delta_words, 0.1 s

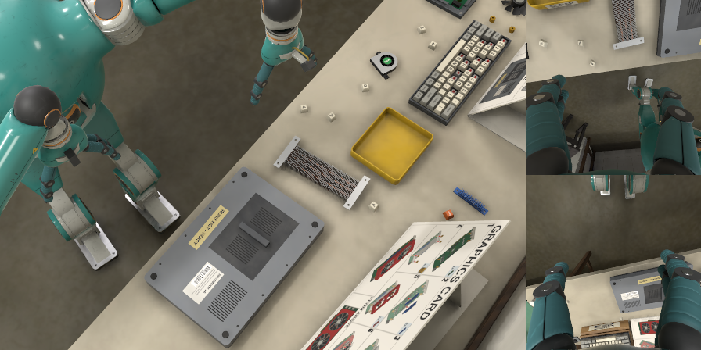R -387 1106 554, 0 100 0, 76 0 65, 126, tips 0 -75 146, 12 74 147, -12 74 147. L 4 1118 771, 0 100 0, -76 0 -65, 126, tips 0 75 145, 12 -74 147, -12 -74 147. Base. Camera 2123, -3 90 44, 100 3 0

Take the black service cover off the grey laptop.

R right 4 down 1 near 1 tipaway 0 L right 4 down 2 near 1 tipaway 0 B525520500
